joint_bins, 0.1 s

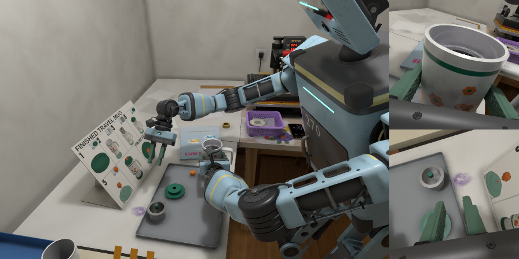R joints 69 32 -45 77 -105 69 -44, 622 -176 164, 30 55 -78, 92 -38 8, 27. L joints 83 0 -111 73 35 18 -149, 394 -243 120, -4 -98 -19, -100 4 0, 83. Torso joints 473. Base. Camera 501 615 755, -4 -86 -51, -100 7 -4

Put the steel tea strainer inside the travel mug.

133 116 122 114 129 133 121 62 128 128 128 128 128 128 128 168 128 128 128 128
